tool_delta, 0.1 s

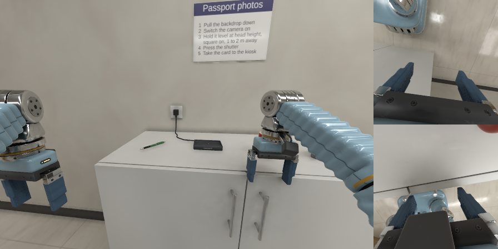R 250 245 335, 0 100 0, 99 0 -11, 94. L -356 247 252, 0 100 0, -99 0 11, 94. Camera 1131, 0 23 97, 100 0 0

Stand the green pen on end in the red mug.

R500500477500500500500 L500499477500500500500
